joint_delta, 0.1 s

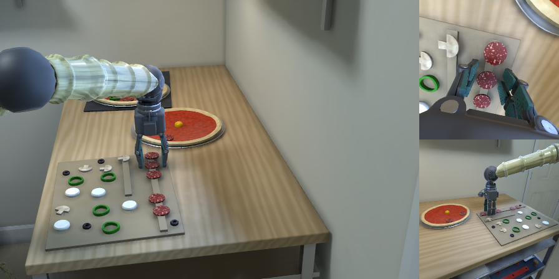R joints 113 33 61 104 106 70 -23, 729 -83 31, 0 0 -100, 100 -6 0, 52. Torso joints 566. Camera 686 -1385 715, 14 89 -44, 99 -16 -1

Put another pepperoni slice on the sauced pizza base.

R500501500501500500500491
